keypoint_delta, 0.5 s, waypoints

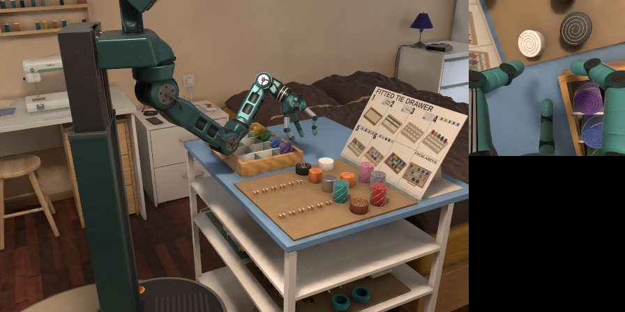R 239 595 1582, 37 91 -17, -84 40 37, 67, tips 0 -41 153, 37 21 153, -37 21 153. Base. Camera 724, -1 39 92, 100 3 0

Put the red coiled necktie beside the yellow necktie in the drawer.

R605501334508496503499501502t500500500i501500500m500500500 B500500500
